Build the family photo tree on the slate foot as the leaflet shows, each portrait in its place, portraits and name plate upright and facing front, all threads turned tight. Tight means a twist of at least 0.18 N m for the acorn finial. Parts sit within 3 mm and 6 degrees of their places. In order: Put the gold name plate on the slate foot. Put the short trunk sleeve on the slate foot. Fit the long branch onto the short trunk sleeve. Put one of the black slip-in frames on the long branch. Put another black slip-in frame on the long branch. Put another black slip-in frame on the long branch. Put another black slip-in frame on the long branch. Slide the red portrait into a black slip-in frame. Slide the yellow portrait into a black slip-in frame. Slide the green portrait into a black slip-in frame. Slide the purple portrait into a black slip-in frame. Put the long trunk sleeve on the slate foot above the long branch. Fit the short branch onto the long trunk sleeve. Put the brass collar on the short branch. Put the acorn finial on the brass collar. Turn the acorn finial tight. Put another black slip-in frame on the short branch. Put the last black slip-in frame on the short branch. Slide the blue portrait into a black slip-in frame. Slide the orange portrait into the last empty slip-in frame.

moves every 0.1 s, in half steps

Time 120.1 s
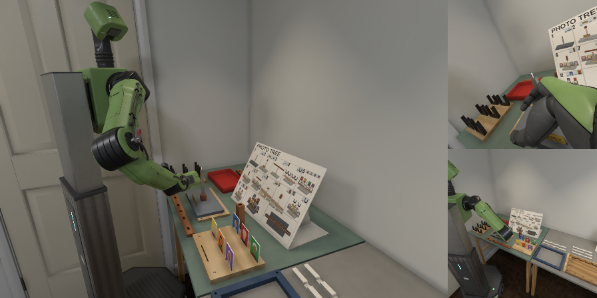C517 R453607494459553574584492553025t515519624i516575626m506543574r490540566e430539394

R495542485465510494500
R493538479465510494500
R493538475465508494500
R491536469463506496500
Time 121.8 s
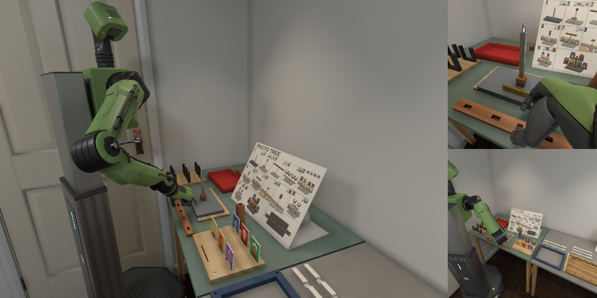C517 R449627480474587542591508540025t515519624i516575626m506543574r490540566e416541394

R497544499506508489500
R498536501502506490500
R499524503499504494500
R498512501
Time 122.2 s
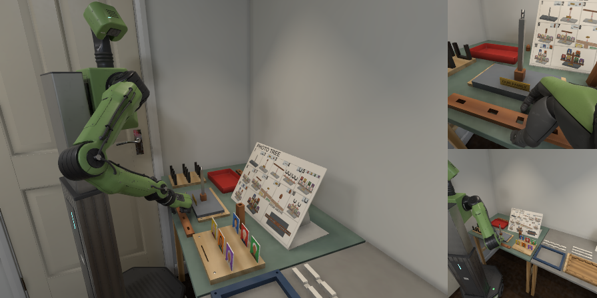C517 R449635480482587545593500537025t515519624i516575626m506543574r490540566e405549399

hold
hold
Rt500504500i500495500
Rt500505500
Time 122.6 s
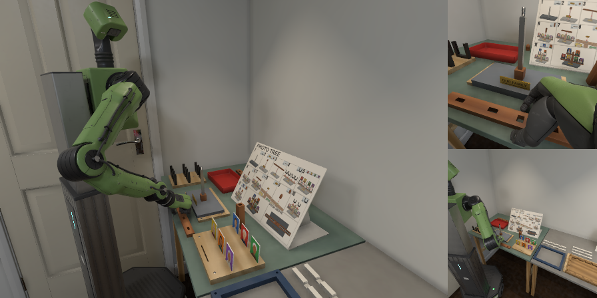C517 R449635480482588545593500536024t515519624i516574626m506543574r490540566e404549399

Ri500494500
Rt500504500i500494500
Rt500504500i500494500
Rt500504500i500494500
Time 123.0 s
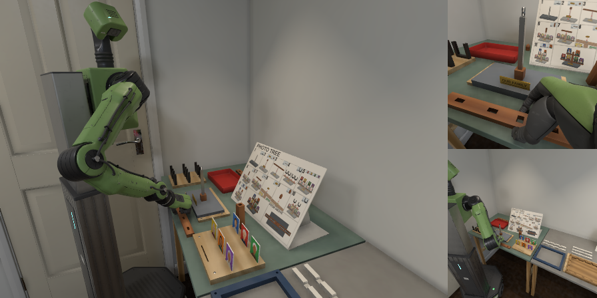C517 R449635480482588545593500536015t515525625i515567626m506543574r490540566e404549399

Rt500505499i500493498
Rt501516495i502482494m500500497r500500498
Rt502527491i504473489r500500497
Rt503531488i505471487m500500497r500500497
Rt503531488i506470487m500500497r500500497
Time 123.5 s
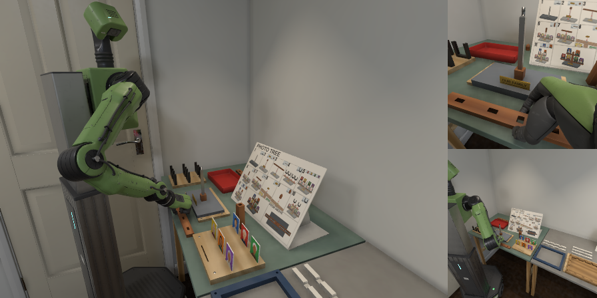C517 R449635480482588545593500536013t515526624i516565625m506544571r490540563e404549399

Rm500500497r500500497
Rt503530489m500500497r500500497
Rm500500497r500500497
hold
Rm500500497r500501498
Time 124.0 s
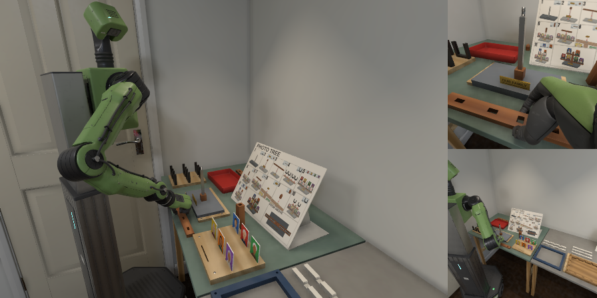C517 R449635480482588545593500536013t515526624i515565625m506544567r490540559e404549399

R500492500e502492499
R500476500m500500497r500501498e502476499
R500460500e502460499
R500448500e507450495
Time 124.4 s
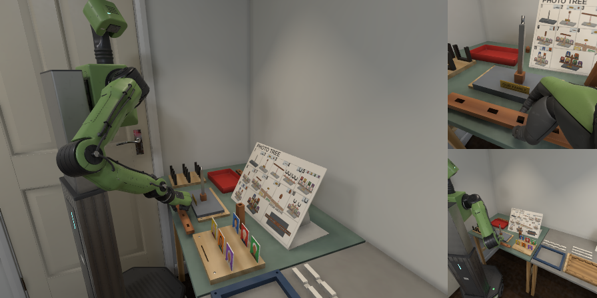C517 R449632480482588545593500536013t515526624i515565625m506544564r490542557e405545399

R500440500m500501499r499502499e512444493
R500446500e508448494
R499452498e502454499
R499454498e500456500
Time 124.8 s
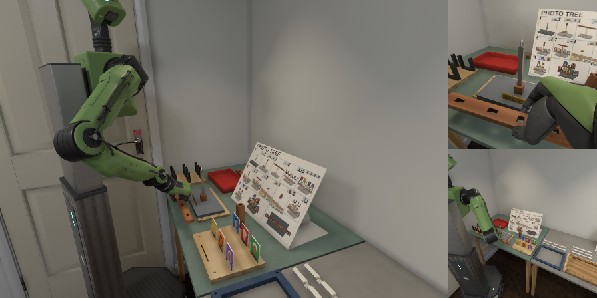C517 R449619480481587545593501537013t515526624i515565625m506545563r489544555e406533398

R499456498e498456501
R500466500e490464507
R500482500e490482507
hold
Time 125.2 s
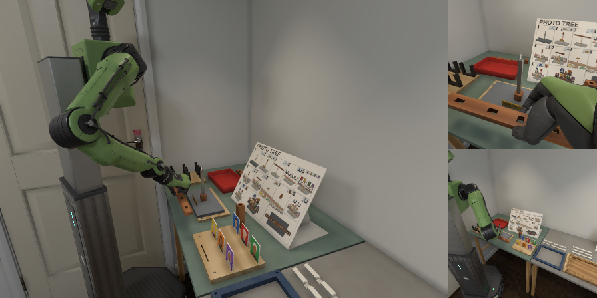C517 R449612480482588545593500536013t515526624i515565625m506545563r489544555e404526399

hold
hold
hold
hold
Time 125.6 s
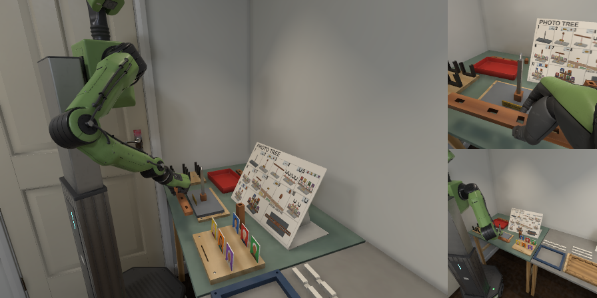C517 R449612480482588545593500536013t515526624i515565625m506545563r489544555e404526399

B500500506
B500500517
B500500525
B500500521
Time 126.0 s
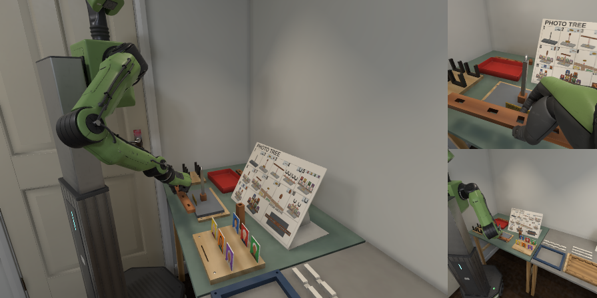C517 R450612484480588544591500541013t515526624i515565625m506545563r489544555e408526400

hold
hold
hold
R511480500498494501500 B500500500
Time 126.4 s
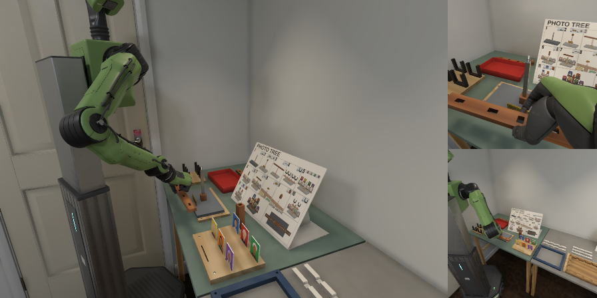C517 R450612484479588544591501542013t515526624i515565625m506545563r489544555e410526401

R525460504494488502500
R532440512489482504500
R530428519487478505500
R518422527485476505500
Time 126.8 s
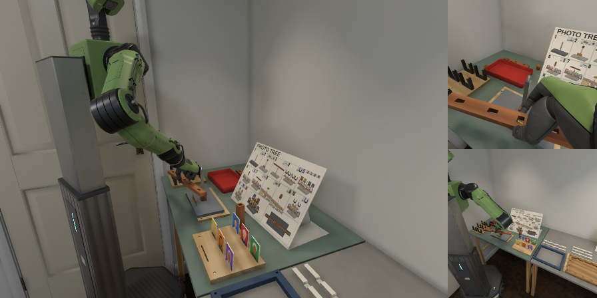C517 R456599487471590533584507555013t515526624i515565625m506545563r489544555e433516397

R510424535485480505500
R519430540491494503500
R535442543496510499500
R547468534502522495500
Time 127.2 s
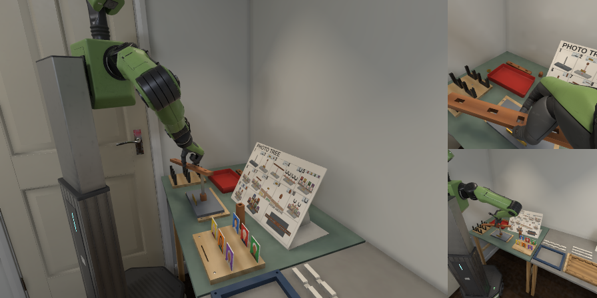C517 R461585495469591527583512555013t515526624i515565625m506545563r489544555e459503402

R551492524509530495500
R546502515509530497500
R536504512509524497500
R528504511508518497500
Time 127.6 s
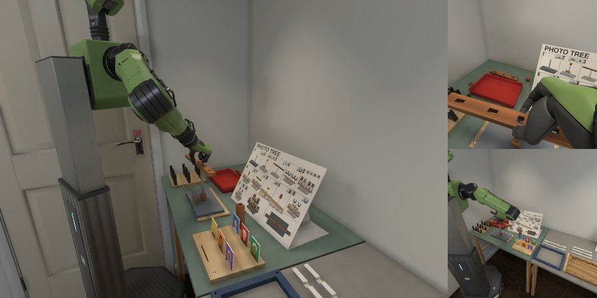C517 R470585498478590538592507538013t515526624i515565625m506545563r489544555e454511402

R518502508506512498500
R508500504
R503500501502502499500
hold
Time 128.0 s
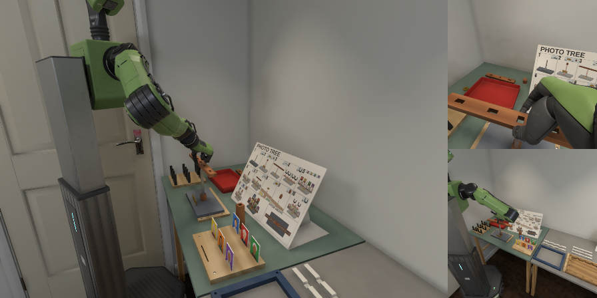C517 R472586499480589541594506534013t515526624i515565625m506545563r489544555e451514402

hold
hold
hold
hold
R500504500502500499500
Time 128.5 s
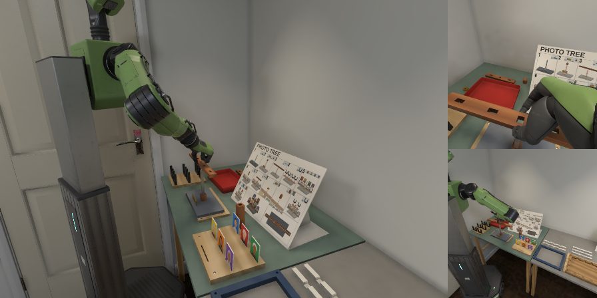C517 R472586499480589541594506534013t515526624i515565625m506545563r489544555e451514402

R501512502504500499500
R498522501506500498500
R497526499505500496500
R497520499505502496500
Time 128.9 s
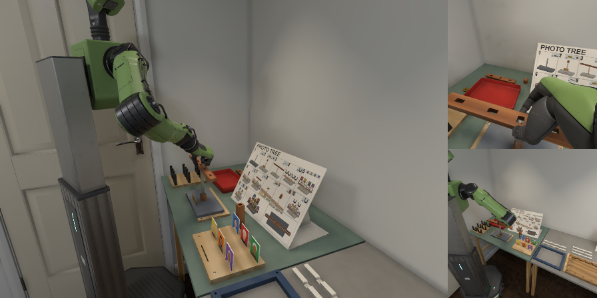C517 R472590499481588544594503534013t515526624i515565625m506545563r489544555e443520402

R500512500e475518503
R501508502e494510500
R503508501e496510501
R501506502502500499500
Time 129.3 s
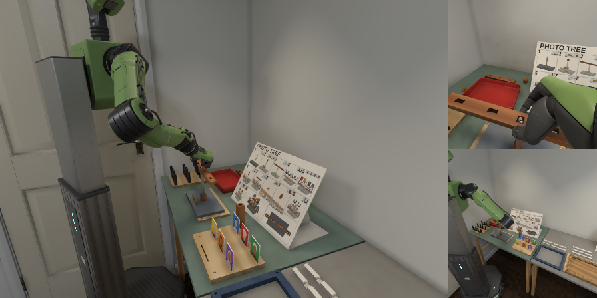C517 R473592499483588545594502533013t515526624i515565625m506545563r489544555e439523402

R498508501
hold
hold
R500500500500500500500
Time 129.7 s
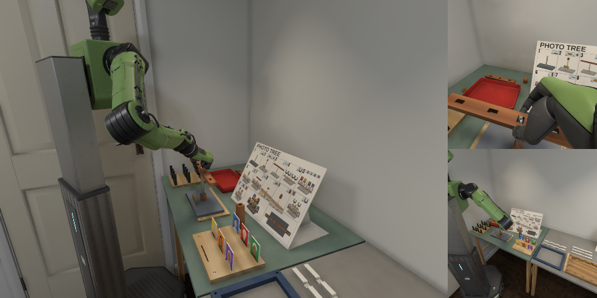C517 R472593499483587546594501533013t515526624i515565625m506545563r489544555e438524402

hold
R500500500
hold
hold
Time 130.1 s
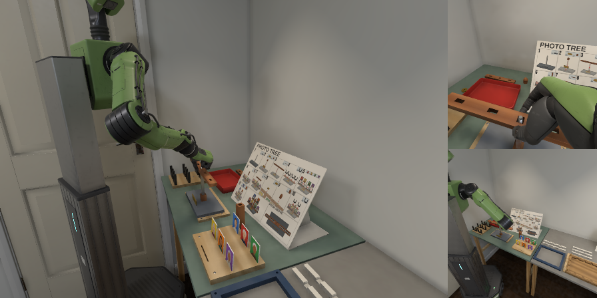C517 R472593499483587546594501533013t515526624i515565625m506545563r489544555e438524402

R500504500
R500514500e496516501
R498528501e500532500
R501542502e496546501
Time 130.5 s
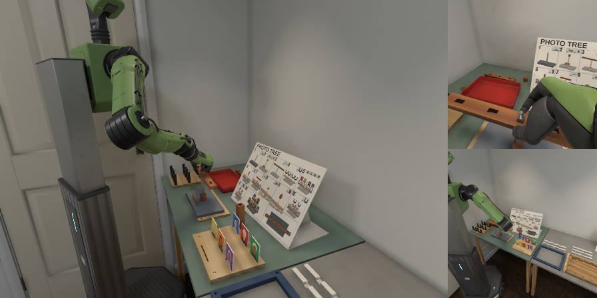C517 R472596499483587546594501533013t515526624i515565625m506545563r489544555e437528403

R501552502e488554502
R500554500e486556503
R498550501e492550503
R501546502e498546501
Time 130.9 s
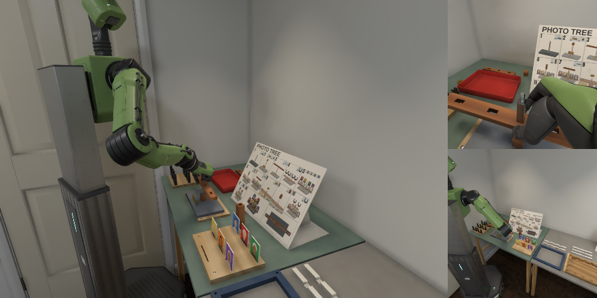C517 R472609499484587546594500533013t515526624i515565625m506545563r489544555e435539403

R501544502e500544500
R501544502e500546500
R500546500e496548501
R501544502e502544499
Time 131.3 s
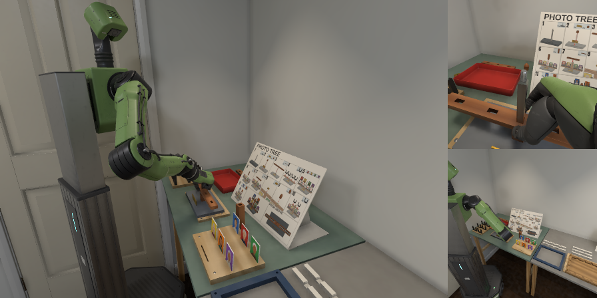C517 R472619499484587546594500533013t515526624i515565625m506545563r489544555e435549403

R501532502e516534496
R501516502e514518497
hold
hold
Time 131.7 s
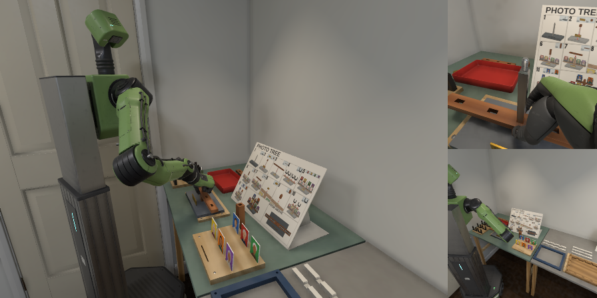C517 R472622499483587546594501533013t515526624i515565625m506545563r489544555e438553402

hold
hold
R499502498
R499502498500498500500
hold
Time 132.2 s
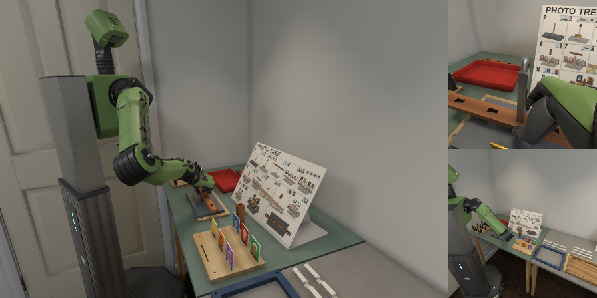C517 R472622499483587546594501534013t515526624i515565625m506545563r489544555e438553402

hold
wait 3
R500502500499498498500
hold
hold
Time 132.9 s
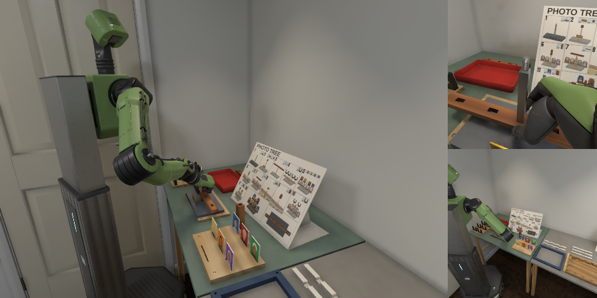C517 R472622499483587546594500535014t515526624i515565625m506545563r489544555e438553402

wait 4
Rt501516495i503484495
Rt500501500i500499500
Rt500499500i500501500
Rt500498500i500502500
Rt500497500i500503500
Rt500493500i500508500m500499503r500499502
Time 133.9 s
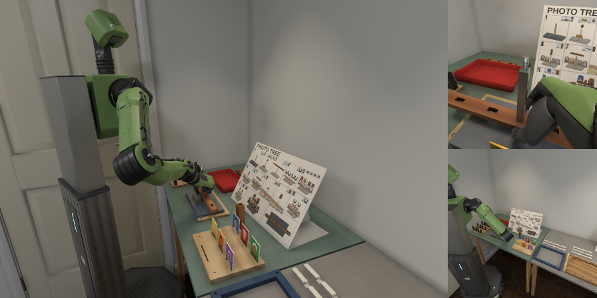C517 R472622499483587545594500535018t515523624i515568626m506545563r489544555e438553402

Rt500493500i500509500m500499507r501497506
Rt500496500i500506500m500498507r501497506
Rm500500506r500498506
Rm500500505r500500505
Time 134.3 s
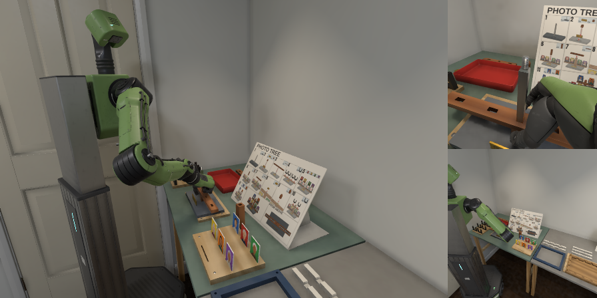C517 R472622499483587546594500535027t515517624i515576626m506543570r490540562e438553402

R500492500496500501500
R502480495490500502500r500500502
R505466492483498500500
R505456490478500497500
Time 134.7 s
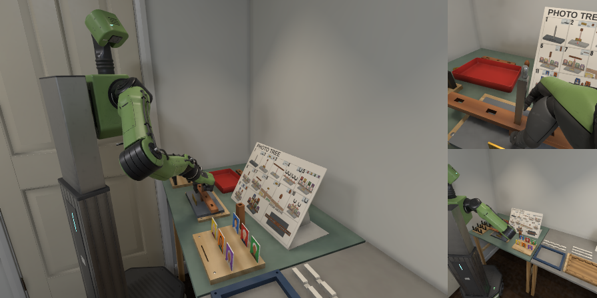C517 R473619498483589541594502535027t515517624i515576626m506543574r490540566e445548402

R505458490477502496500m500500501
R503464490482502496500
R500476494488500496500
hold
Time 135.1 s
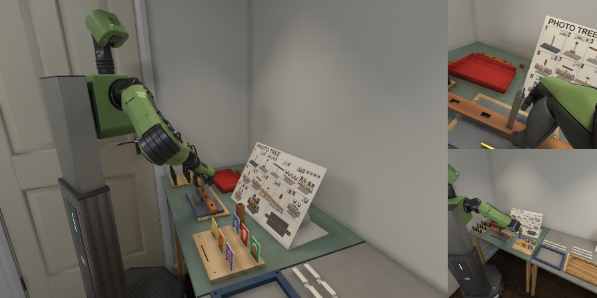C517 R474611496486595527594504534027t515517624i515576626m506543574r490540566e456539403

R500496500
hold
R500500500
R500498500
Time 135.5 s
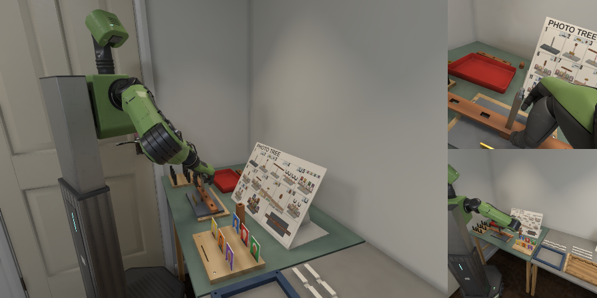C517 R474610495486595527594504534027t515517624i515576626m506543574r490540566e457539403

R500488500e500486500
R500472500e496474499
R500458500e500458500
R500448500e514444503
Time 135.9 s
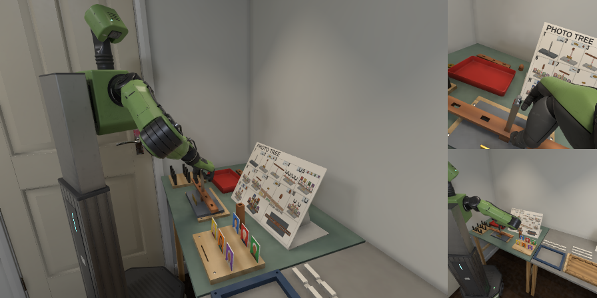C517 R474605495486595527594504534027t515517624i515576626m506543574r490540566e458533404

R500444500e517440505
R500450500e510448503
R499452498e503454501
R499454498e500456500
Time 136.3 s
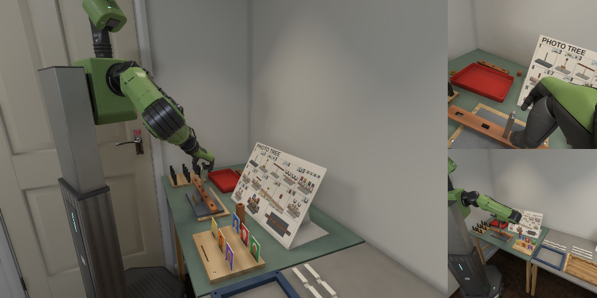C517 R474594496486595526594505534027t515517624i515576626m506543574r490540566e460521404

R499452498e502454499
R499454498e500456500
R500456500e497458499
R499462498e486468497
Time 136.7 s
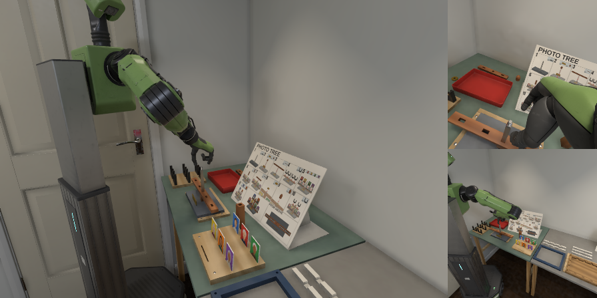C517 R474584496486595526594505534027t515517624i515576626m506543574r490540566e460512404

R499472498e479482495
Re486494497
hold
R501500502
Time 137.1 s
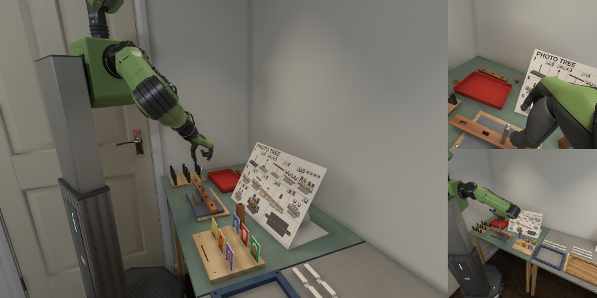C517 R474581495486595527594504534027t515517624i515576626m506543574r490540566e457509403

hold
hold
R516506492494500496500t500504500i500495500
R536516481488498490500t500505500i500494500
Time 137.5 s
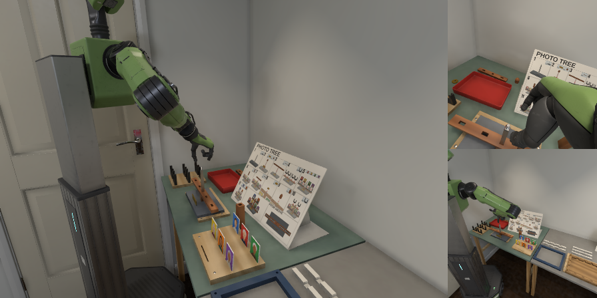C517 R474581495486595527594504534027t515517624i515576626m506543574r490540566e457509404

R556522471479496484500i500494500
R570526464474496482500t500504500i500494500
R578524457473496480500t500504500i500496500
R579522454471496479500
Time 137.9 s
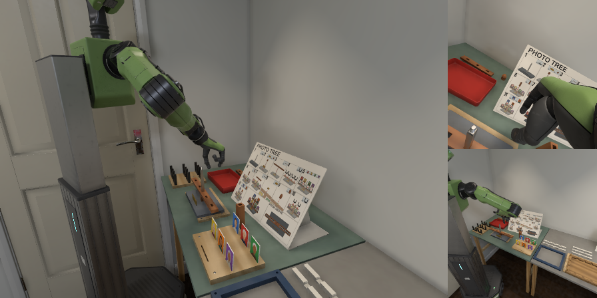C517 R490586486499600509593498537017t515523624i515568626m506543574r490540566e461508405

R579516454471498479500t500499500i500498500
R578512452470498481500t500505499i501493498m500500499r500500499
R579506448470498481500t500502500i500500499m500501500r500500501
R579504448470498483500t500505499i500496499m500500499r501500500
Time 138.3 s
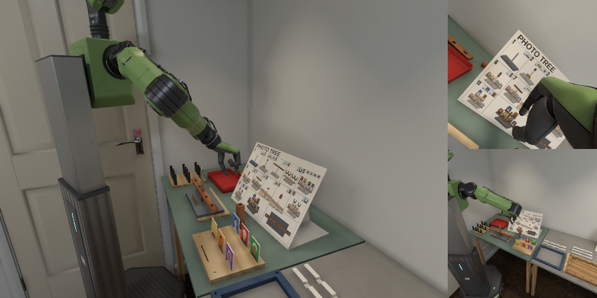C517 R507589475513598487591493540011t515527624i516563624m507543574r490540565e463508407

R579498448470500483500t501509498i501492498m500500497r500500497
R578494444469500484500t501514496i502486496r500500497
R575490443469500486500t499497501i499506501m500500502r500500501
R574486441469502486500m500500502
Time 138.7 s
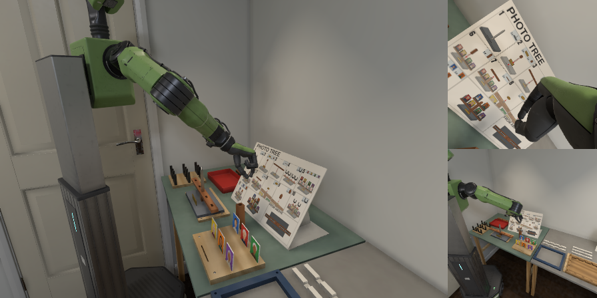C517 R524588462524591466590492542000t516536622i517555622m507543572r490540564e466507409

R572480440467504486500m500500502
R569476439468504488500
R564474443471504489500
R557472445473504491500
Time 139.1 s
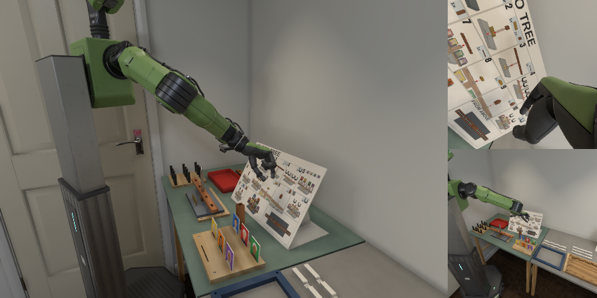C517 R537585450529580448591494541012t515527624i515566625m507543574r490540566e469507411

R545474454478504493500
R534478464483504495500
R518486481490502497500
hold
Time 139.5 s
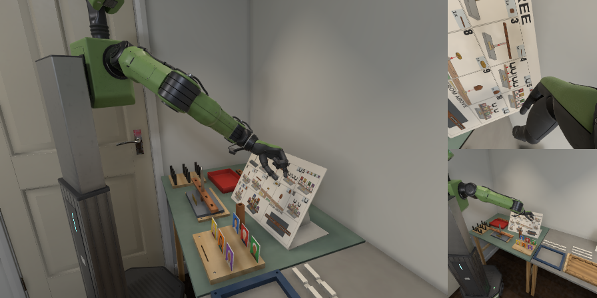C517 R546580440531570436592496539013t515527624i515566625m507543574r490540566e470506412

hold
hold
hold
B499500501
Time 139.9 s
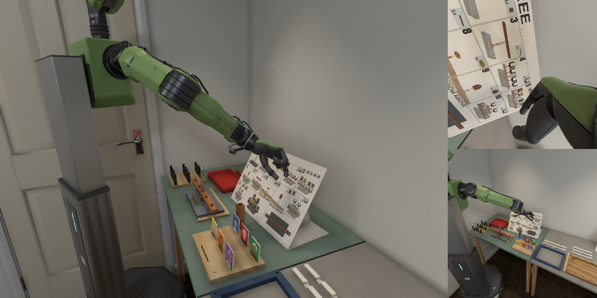C517 R546579440531570436592496540013t515527624i515566625m507543574r490540566e471505412

B494500505
B484500514
B472499524
R495498498 B461499533
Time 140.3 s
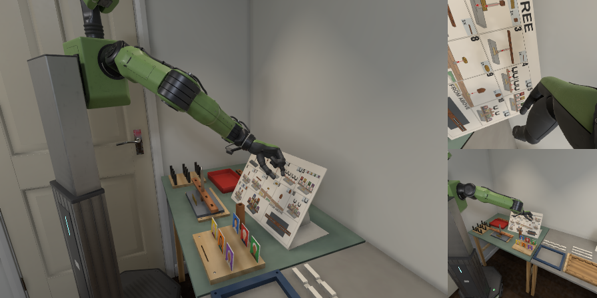C517 R544580443533570437590496543013t515527624i515566625m507543574r490540566e469505411

B452498540
R498498499 B444498547
B438497552
B434497555
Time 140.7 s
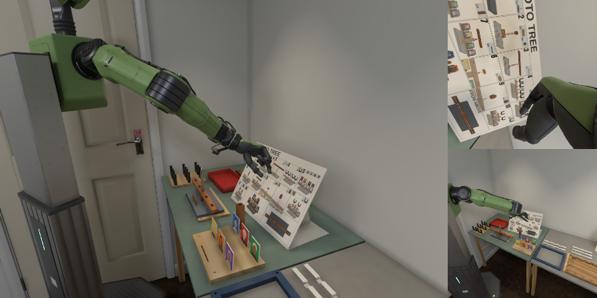C517 R532579449543570443582496556013t515527624i515566625m507543574r490540566e464506406

B432497556
B433497555
R500500500 B437497553
B442497550
